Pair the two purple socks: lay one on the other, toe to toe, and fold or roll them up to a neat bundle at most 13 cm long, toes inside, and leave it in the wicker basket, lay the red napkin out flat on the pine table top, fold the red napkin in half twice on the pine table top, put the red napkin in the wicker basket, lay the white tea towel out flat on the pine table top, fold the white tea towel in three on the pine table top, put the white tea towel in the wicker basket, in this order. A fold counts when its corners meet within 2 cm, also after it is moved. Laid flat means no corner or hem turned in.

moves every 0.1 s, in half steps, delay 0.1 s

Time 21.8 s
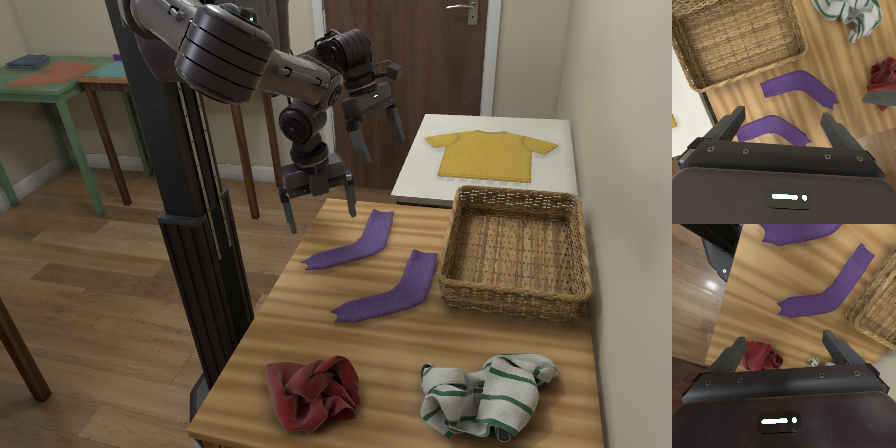C533 R485644476507600502596492526110e466541410 L519626515529593478432504427110e459608599

L509460429497534472500e585494487
L505464435501534472500e585488489
L504468441503532472500e585482487
L504474447505532469500
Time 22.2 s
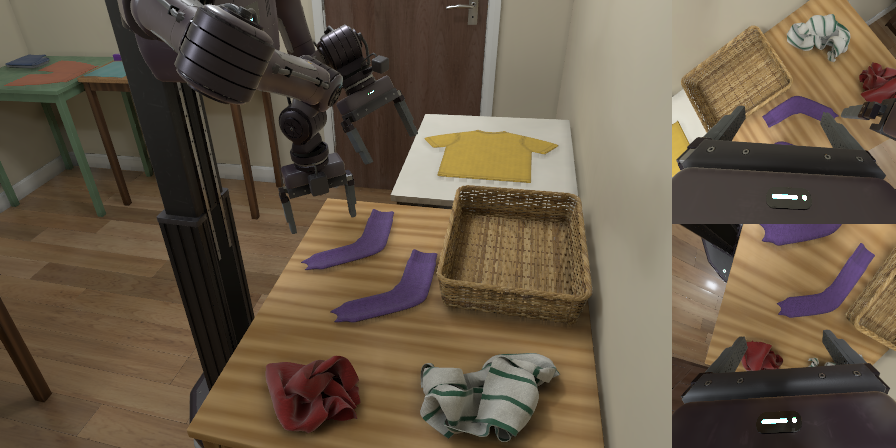C533 R485644476507600502596492526110e466541410 L522618499542585469419520446110e479606597

L505482455509532469500
L506488465511532469500
L511494473513530468500
L518500482517528468500
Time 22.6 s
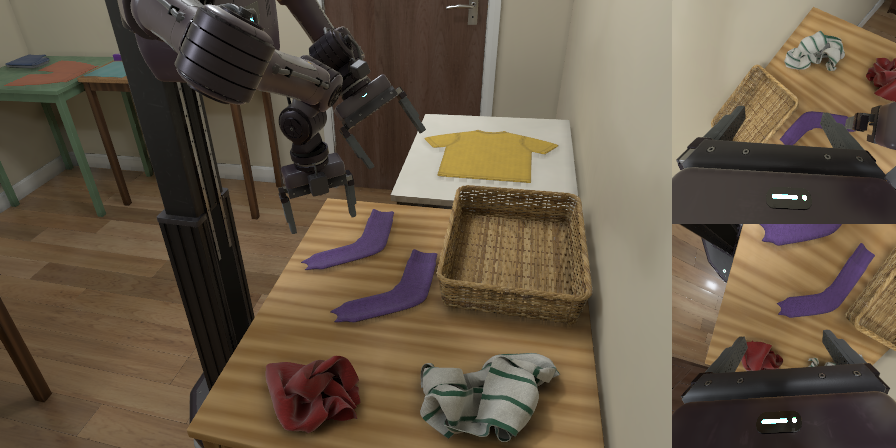C533 R485644476507600502596492526110e466541410 L523614488553576463416543468110e500599594

L521504486521532468500
L512512483525544467500
L495526474533564466500
L479546472541584467500
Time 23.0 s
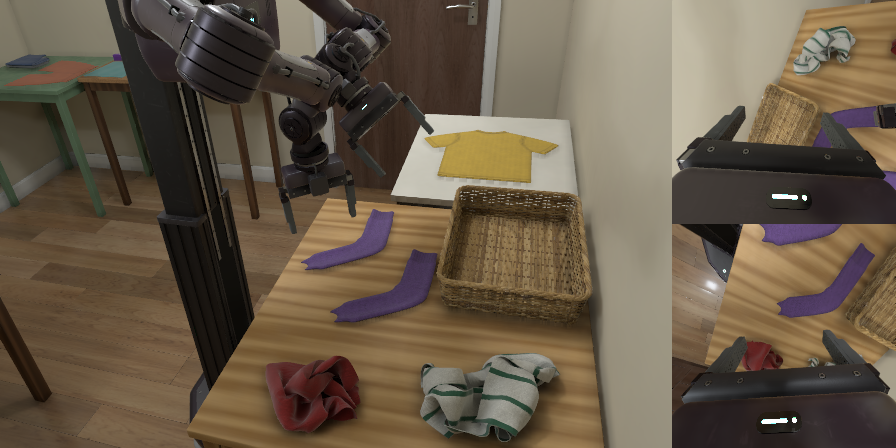C533 R485644476507600502596492526110e466541410 L527615484561568458425566499110e516586593

L468560479545594473500
L470568497546588481500e539440492
L480568518543576487500e537436490
L494562535538566494500e534432494
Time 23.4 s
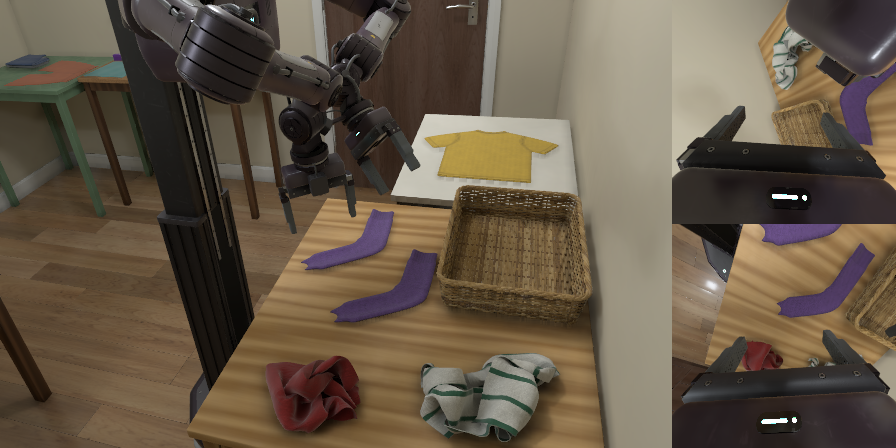C533 R485644476507600502596492526110e466541410 L522628479543573446462569562110e528571590

L505556550536556498500e528434497
L515548561536548502500e522438496
L521538568535544504500e518436498
L526530574533538505500e516436498
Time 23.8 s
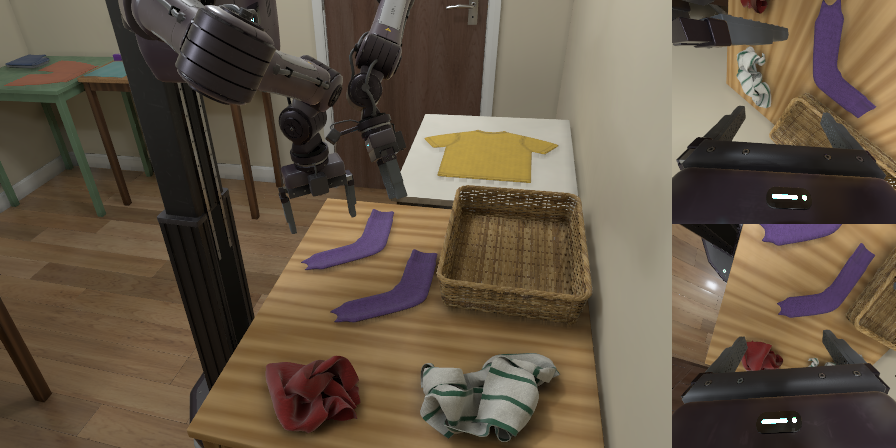C533 R485644476507600502596492526110e466542410 L523641489522586455498547588110e534556589

L526522576531530507500e512446501
L526514574529526507500e510448499
L528506571525522507500e506452499
L527500566523518508500e504460502
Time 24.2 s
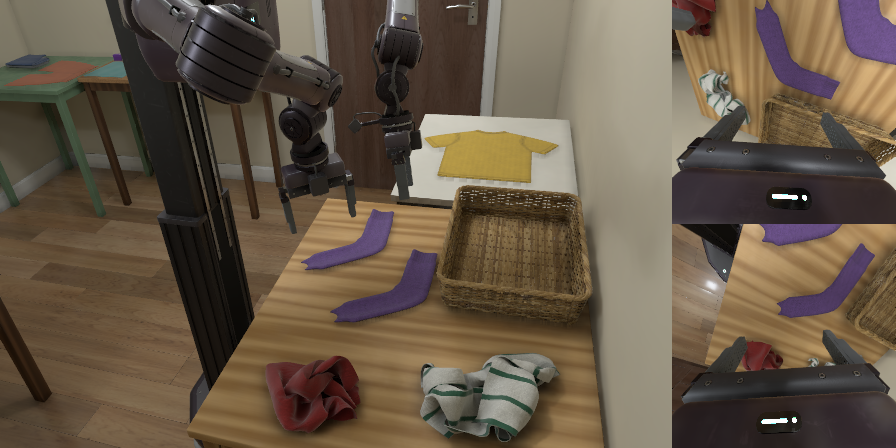C533 R485644476507600502596492526110e466542410 L530646505509596472520526595110e537544590

L525496562519512508500e502464502
L520494554517510506500e502466498
L517492544513508505500e500472496
L514492535511506505500e500482498
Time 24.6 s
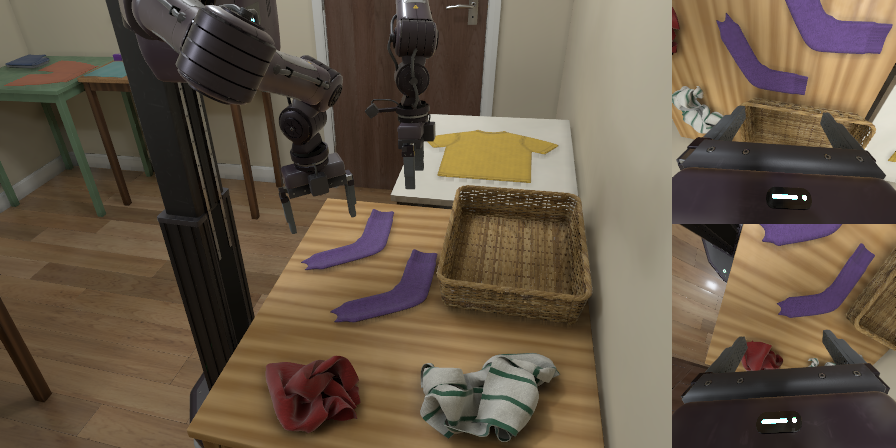C533 R485644476507600502596492526110e466541410 L536646519501599486529513595110e537535591

L509492527509504505500e500490500
L504494516e500492498
L501498508502500500500
hold
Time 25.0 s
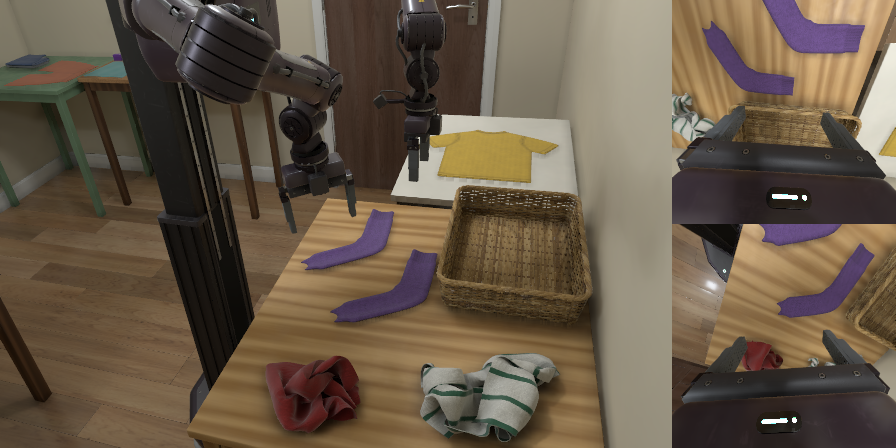C533 R485644476507600502596492526110e466542410 L538644524497600492532509594110e537532591

L498498500500500500500
L498498500
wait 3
L496498502
hold
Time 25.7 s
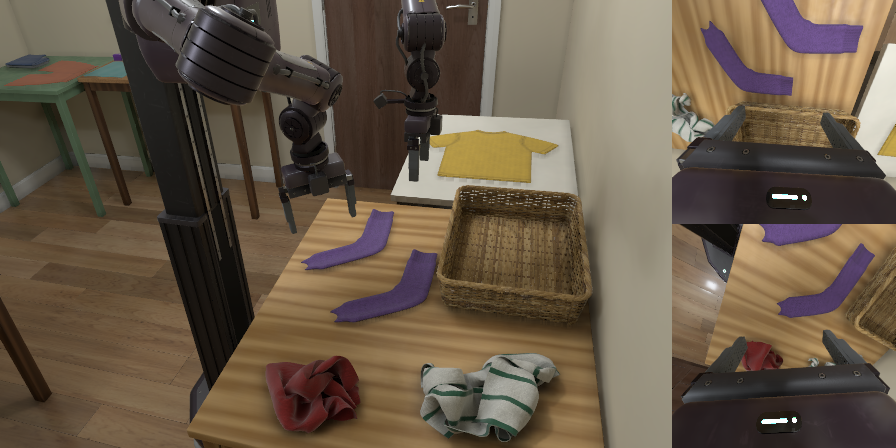C533 R485644476507600502596492526110e466542410 L538644525497600492532508594110e537531591

hold
hold
R498502502 L498502502
R498512502e500512498 L498512502e500512496
R498528500e500526500 L498526500e500528496
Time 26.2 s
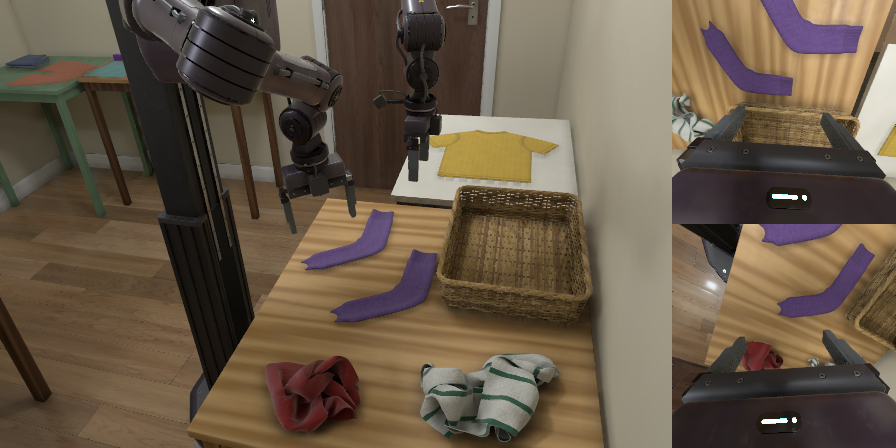C533 R485645476508600502596492526110e466542410 L538645525497600492532508594110e537532591

R498540500e500538500 L498538500e500542496
R498546500e500542500 L498546500e502546496
R498540500e500536500 L498540502e502540496
R496532502e502530498 L498532502e500532498
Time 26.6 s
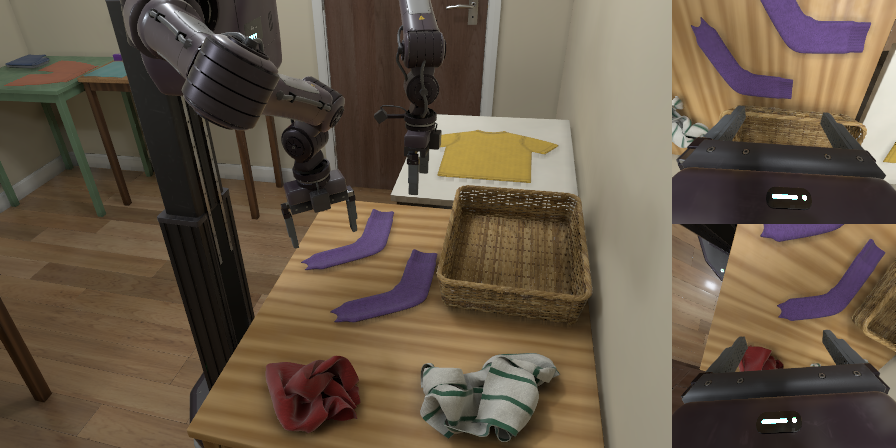C533 R485654476507600502596492526110e466550410 L538654525497600493532508594110e537539590

R498532502e502532498 L498532500e500534498
R498536502e500538498 L496536500e500538498
R498534502e500536498 L498534502e500536498
R498530500e500530500 L500530502e500532498
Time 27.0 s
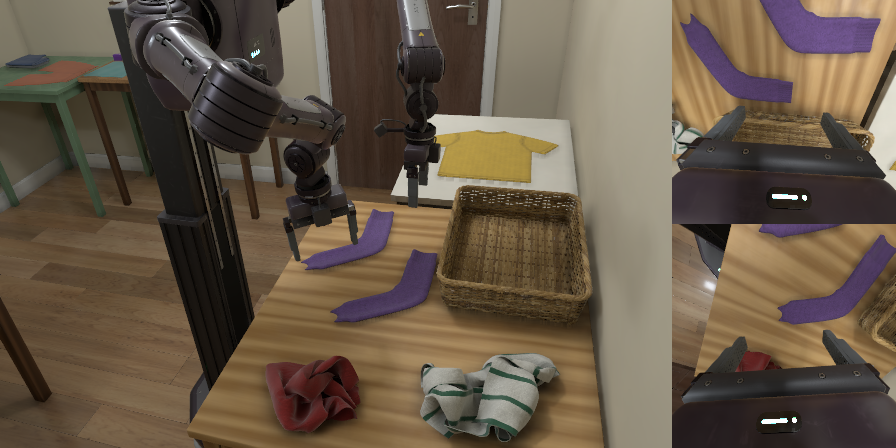C533 R485662476507600502596492526110e466557410 L538662525497600492532508594110e537547590

R498526500e500528498 L498526500e500530498
R498530502e502532498 L496530500e500534498
R498536502e502538500 L498536502e500538498
R498540502e502540498 L498538502e500542498
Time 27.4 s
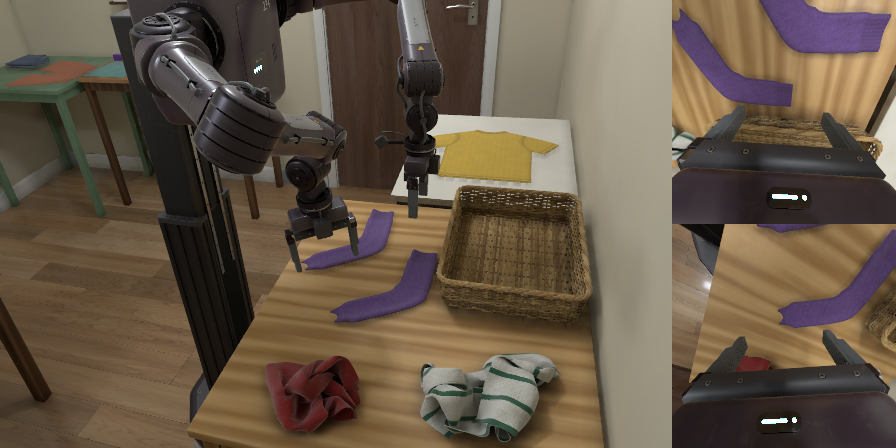C533 R485669476508600502596492526110e466565410 L538669525497600492532508594110e537554590

R498534500e500536498 L498532500e500540498
R498520500e500524498 L498520500e498528498
hold
hold
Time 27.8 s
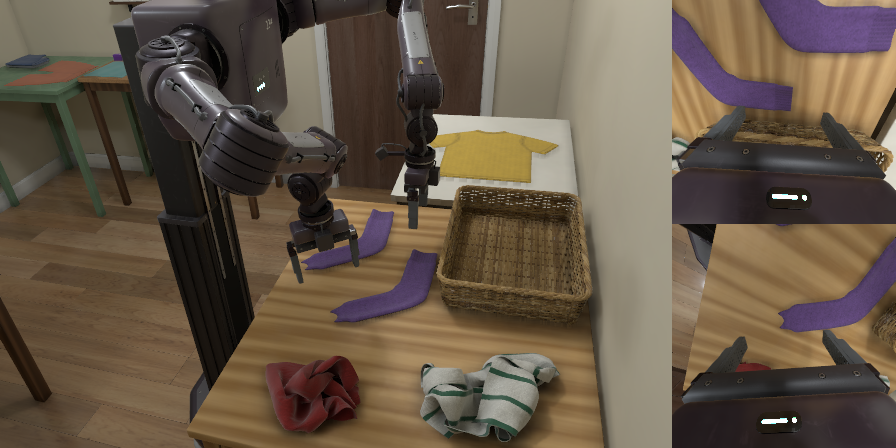C533 R485675476507600502596492525110e466572410 L538675525497600492532508594110e537562591

L498500502
hold
hold
R506522499500500500468 L506520499500500500468
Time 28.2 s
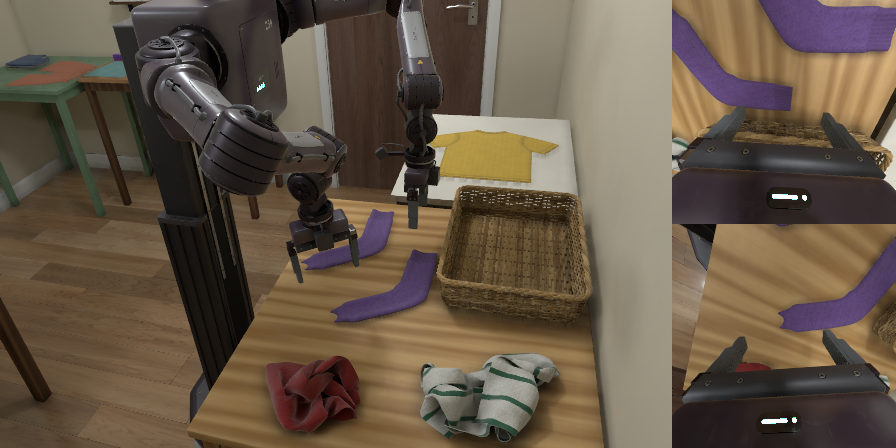C533 R485675476507600502596492526110e466572410 L538675525497600492532508594110e537562591

R514542497500500500460 L514542497500500500460
R517550494500500500460 L517552494500500500460
R517550494502500498460 L518550496500500500460e499550490
R512538497502500498460 L512538497500500498460e498544496
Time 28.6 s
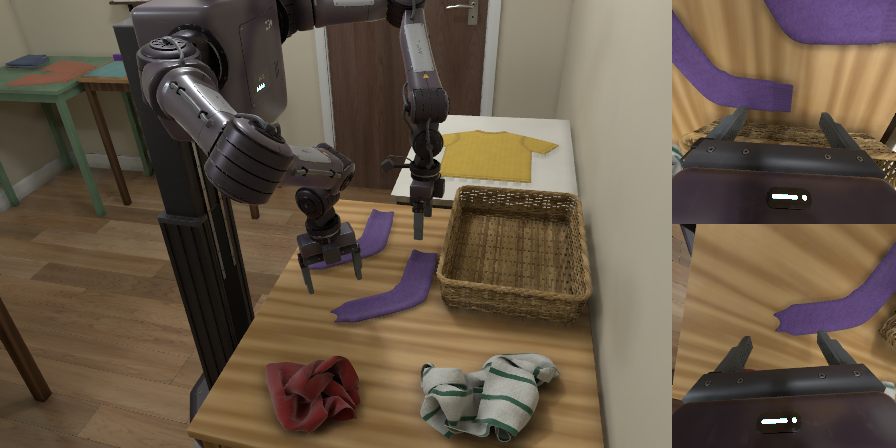C533 R488684475507600502596492526087e467576411 L541684524497600493532508594099e537567588

R506522499500500500460 L506522499500500498460
R500510500500500500465 L502508500500500500460
L498502502500500500461
R498500500
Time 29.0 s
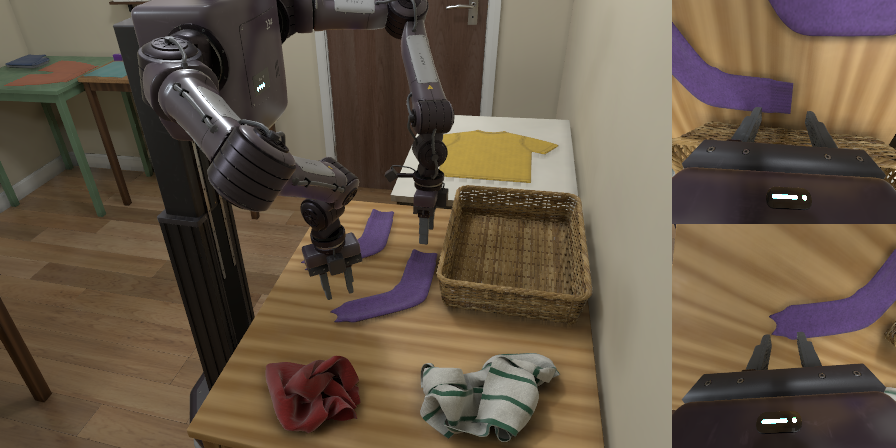C533 R490689475508600503596492526031e467579412 L543689524497600493532508594056e537573587

hold
hold
hold
R498514502 L496514500
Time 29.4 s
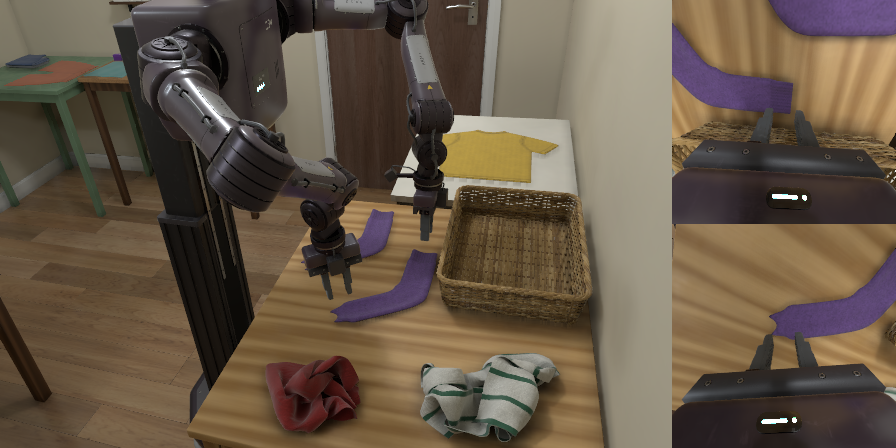C533 R490689475508600503596492525031e467579412 L543689524497600493532508594031e537573587

R498530502 L494530501
R498540500 L494542503
R498544500 L494546503
R500542502 L492542503
